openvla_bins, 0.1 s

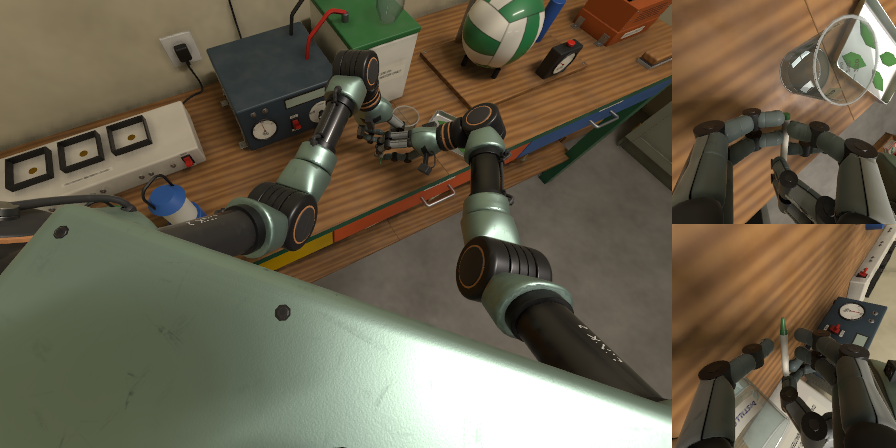R 125 -182 739, -74 6 67, -66 -27 -70, 22, tips 0 -20 145, 12 19 146, -12 19 146. L 124 -227 759, 37 28 89, 92 4 -39, 2, tips 0 12 129, 12 -8 130, -12 -8 130. Camera 660, 0 -42 -91

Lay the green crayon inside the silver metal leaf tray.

128 128 128 128 128 128 36 128 131 128 128 125 128 128 125 128 128 128 128 128 128 128 0 128 128 128 128 128 128 128 128 128
